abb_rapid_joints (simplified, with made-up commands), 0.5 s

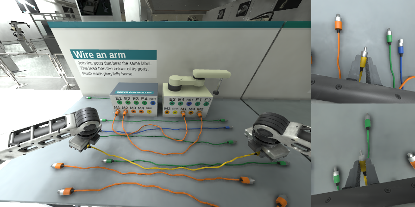R joints 37 72 -50 116 48 -99 116, 378 -423 76, 10 -44 -89, -98 -21 0, 14. L joints 49 58 -64 120 47 -110 130, 379 328 74, 10 45 -89, 98 -22 0, 13. Torso joints 460. Base. Head 3 36. Camera 127 4 499, 81 4 -59, 5 -100 0
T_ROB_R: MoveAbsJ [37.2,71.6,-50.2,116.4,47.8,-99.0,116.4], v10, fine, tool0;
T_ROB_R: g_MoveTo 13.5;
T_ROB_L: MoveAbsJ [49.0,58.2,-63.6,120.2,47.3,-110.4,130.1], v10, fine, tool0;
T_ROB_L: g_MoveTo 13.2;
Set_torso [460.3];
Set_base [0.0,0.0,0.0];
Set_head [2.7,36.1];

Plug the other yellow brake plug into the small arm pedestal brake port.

T_ROB_R: MoveAbsJ [50.2,57.7,-54.3,108.7,43.4,-100.2,95.3], v300, fine, tool0;
T_ROB_R: g_MoveTo 0.0;
T_ROB_L: MoveAbsJ [58.6,48.8,-65.6,111.4,44.5,-106.8,107.9], v200, fine, tool0;
T_ROB_L: g_MoveTo 0.2;
